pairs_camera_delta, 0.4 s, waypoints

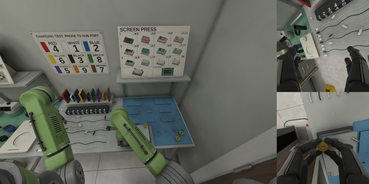R -85 297 634, 0 74 68, 12 -67 73, 6, tips 18 -10 146, 18 12 146, -18 10 146, -18 -9 146. L -489 148 569, -46 49 74, 81 57 13, 126, tips 18 74 147, 18 -74 146, -18 -74 146, -18 74 147. Base. Camera 717, 0 -74 -67

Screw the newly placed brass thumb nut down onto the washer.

R: position x=-1 y=+0 z=+0 rotation rx=-0.2 ry=+39.0 rz=+35.5 grip=-6 thumb thumb_x=+0 thumb_y=+5 thumb_z=-1 index index_x=+0 index_y=-7 index_z=-2 middle middle_x=+0 middle_y=-7 middle_z=-2 ring ring_x=+0 ring_y=+6 ring_z=-2 | L: position x=+0 y=+0 z=+0 thumb thumb_x=+0 thumb_y=+0 thumb_z=+0 index index_x=+0 index_y=+0 index_z=+0 middle middle_x=+0 middle_y=+0 middle_z=+0 ring ring_x=+0 ring_y=+0 ring_z=+0 | base forward=+0 left=+0 turn_left=+0.0
